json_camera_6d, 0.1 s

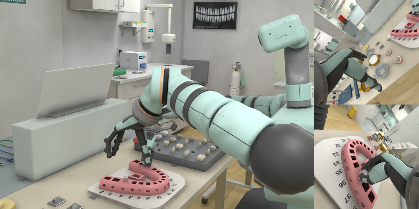R -32 219 1238, -5 98 20, -34 18 -92, 14, tips 13 25 105, 20 52 105, 5 51 106. L -63 120 752, -2 97 23, 86 14 -50, 81, tips 13 10 103, 18 -89 104, 3 -90 105. Base. Camera 556, 2 -97 -23
{"right": {"position": [-0.032, 0.219, 1.238], "rotation": [0.938, 0.113, -0.327, -0.342, 0.177, -0.923], "gripper": 0.014, "thumb": [0.013, 0.025, 0.105], "index": [0.020, 0.052, 0.105], "middle": [0.005, 0.051, 0.106]}, "left": {"position": [-0.063, 0.120, 0.752], "rotation": [0.516, -0.184, 0.837, 0.856, 0.137, -0.498], "gripper": 0.081, "thumb": [0.013, 0.010, 0.103], "index": [0.018, -0.089, 0.104], "middle": [0.003, -0.090, 0.105]}, "base": [0.000, 0.000, 0.000]}

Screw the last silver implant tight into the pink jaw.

{"right": {"position": [-0.031, 0.219, 1.239], "rotation": [0.703, 0.177, -0.689, -0.711, 0.125, -0.692], "gripper": 0.000, "thumb": [0.016, 0.052, 0.093], "index": [0.018, 0.040, 0.101], "middle": [0.005, 0.038, 0.099]}, "left": {"position": [-0.062, 0.119, 0.752], "rotation": [0.516, -0.184, 0.837, 0.856, 0.138, -0.498], "gripper": 0.081, "thumb": [0.013, 0.010, 0.103], "index": [0.018, -0.089, 0.104], "middle": [0.003, -0.090, 0.105]}, "base": [0.000, 0.000, 0.001]}
